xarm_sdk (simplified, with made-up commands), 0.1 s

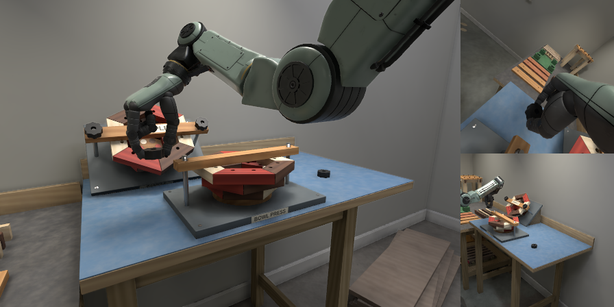R 388 508 171, 0 0 -100, -68 73 0, 20, tips 21 29 148, 21 83 150, 8 54 76, -13 52 68. Base. Camera -120 251 281, 96 17 -22, 17 -99 -1
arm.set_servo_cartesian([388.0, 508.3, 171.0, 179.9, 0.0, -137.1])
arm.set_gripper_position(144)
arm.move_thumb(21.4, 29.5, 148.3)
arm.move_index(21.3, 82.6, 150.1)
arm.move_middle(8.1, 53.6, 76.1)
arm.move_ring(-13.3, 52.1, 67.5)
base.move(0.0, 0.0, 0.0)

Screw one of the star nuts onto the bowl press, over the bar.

arm.set_servo_cartesian([415.3, 484.4, 179.7, 179.9, 0.0, -139.2])
arm.set_gripper_position(33)
arm.move_thumb(25.7, 70.2, 132.8)
arm.move_index(26.8, 43.8, 134.5)
arm.move_middle(8.1, 52.9, 76.7)
arm.move_ring(-13.3, 52.2, 67.6)
base.move(-0.1, 0.0, 0.0)
